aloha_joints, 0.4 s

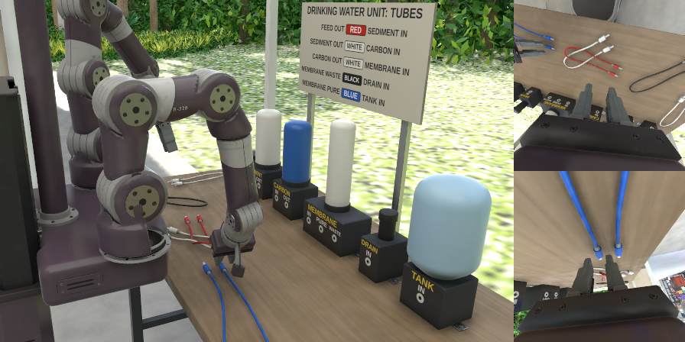R joints -6 0 76 95 90 38 -165, 310 -25 42, 6 63 -78, -99 10 1, 25. L joints 39 -6 -1 142 25 45 -58, 276 278 253, 22 -20 -95, 4 98 -20, 28. Torso joints 672. Base. Camera -117 -1023 636, 43 84 -32, 89 -45 2
[0.679, -0.106, -0.014, 2.483, 0.435, 0.782, -1.005, 0.30, -0.099, 0.000, 1.329, 1.657, 1.564, 0.668, -2.878, 0.26, 0.672, 0.000, 0.000, 0.000]

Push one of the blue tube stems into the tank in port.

[0.678, -0.100, -0.023, 2.488, 0.435, 0.782, -1.005, 0.30, -0.085, -0.017, 1.426, 1.573, 1.563, 0.685, -2.891, 0.26, 0.672, 0.000, 0.000, -0.001]
